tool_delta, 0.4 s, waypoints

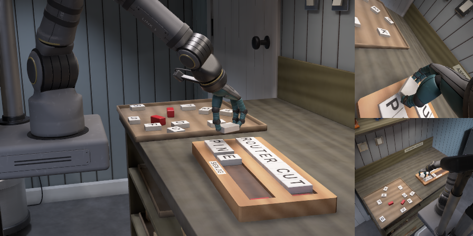R 114 295 1180, 0 100 1, 81 0 59, 42, tips 13 11 104, 17 66 106, 3 66 105. Base. Camera 369, -1 23 97, 100 3 0

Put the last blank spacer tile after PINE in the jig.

R389417508501500541485t501513498i500490499m500495499 B500500500
